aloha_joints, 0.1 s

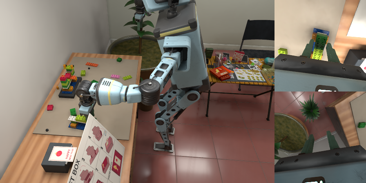R joints 112 70 -71 134 104 -104 77, 338 -296 202, 0 0 -100, 19 98 0, 39. L joints 104 80 -84 80 89 -87 -2, 449 604 92, 1 0 -100, 3 100 0, 39. Torso joints 446. Base. Camera 77 1271 963, 13 -72 -68, -98 -18 1
[1.814, 1.388, -1.469, 1.389, 1.555, -1.523, -0.027, 0.36, 1.957, 1.225, -1.243, 2.347, 1.809, -1.807, 1.342, 0.36, 0.446, 0.000, 0.000, 0.000]

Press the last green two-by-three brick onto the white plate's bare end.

[1.850, 1.367, -1.432, 1.450, 1.548, -1.598, 0.027, 0.41, 1.956, 1.226, -1.244, 2.345, 1.807, -1.806, 1.340, 0.36, 0.446, 0.000, 0.000, 0.000]
